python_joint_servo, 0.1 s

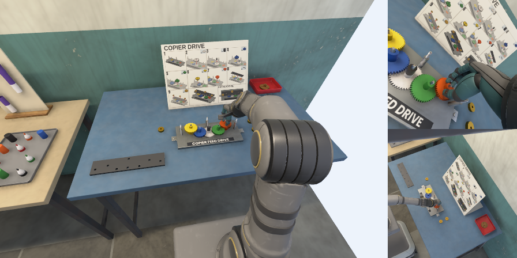R joints 1 11 -14 111 30 23 -36, 527 -78 54, 4 2 -100, 100 -4 4, 14, tips 13 24 104, 20 51 105, 5 51 105. Torso joints 441. Base. Head -9 47. Camera 19 146 573, 68 -11 -73, -16 -99 0
arm.servo_j([0.021, 0.199, -0.250, 1.931, 0.532, 0.397, -0.628])
arm.gripper.move(0.014)
arm.move_thumb(0.013, 0.024, 0.104)
arm.move_index(0.020, 0.051, 0.105)
arm.move_middle(0.005, 0.051, 0.105)
torso.move(0.441)
base.move(0.000, 0.000, 0.000)
head.move(-0.161, 0.814)

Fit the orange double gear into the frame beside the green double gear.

arm.servo_j([-0.033, 0.145, -0.287, 1.897, 0.413, 0.469, -0.497])
arm.gripper.move(0.044)
arm.move_thumb(0.013, 0.008, 0.104)
arm.move_index(0.020, 0.069, 0.105)
arm.move_middle(0.005, 0.069, 0.105)
